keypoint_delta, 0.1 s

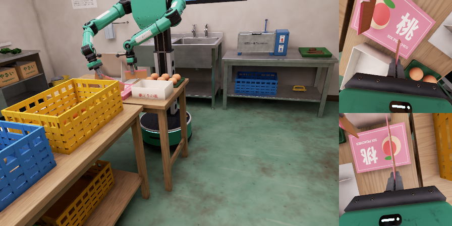R -548 486 1717, 32 94 -11, -35 1 -94, 2. L -317 488 1770, 0 100 0, -3 0 100, 2. Base. Camera 1435, -3 43 90, 100 7 0

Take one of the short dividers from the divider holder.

R538501496498500497501500505 L527500499498500496502500505 B500500500
